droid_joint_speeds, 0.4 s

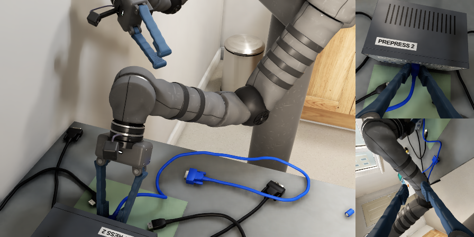R joints 47 7 -44 94 120 -97 -107, 430 167 238, -33 82 -47, 18 -44 -88, 30. L joints 26 -1 16 97 9 -115 70, 584 449 54, 29 45 -84, 84 -54 0, 18. Camera 561 919 664, -17 -76 -62, -98 22 0

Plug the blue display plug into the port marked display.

[0.00, 0.00, 0.00, 0.00, 0.00, 0.00, 0.00, 0.76, 0.00, 0.00, 0.00, 0.00, 0.00, 0.00, 0.00, 0.61]
